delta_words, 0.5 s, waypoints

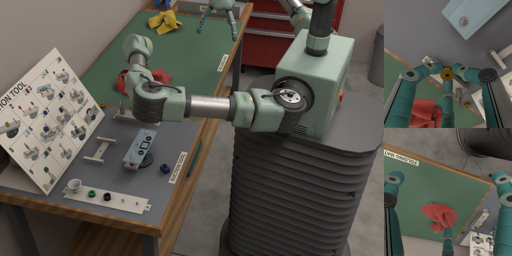R 106 725 1491, 0 100 0, -45 0 -90, 142, tips 0 -82 147, 71 41 147, -71 41 147. L -170 884 1202, 0 100 0, -50 0 -86, 19, tips 0 16 146, 15 -9 147, -16 -9 146. Base. Camera 1784, 0 63 78, 100 0 0

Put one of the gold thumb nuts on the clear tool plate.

R right 0 tipaway 0 L left 14 up 18 near 140 ccw 52 close 15t500492497i490506495m510506495
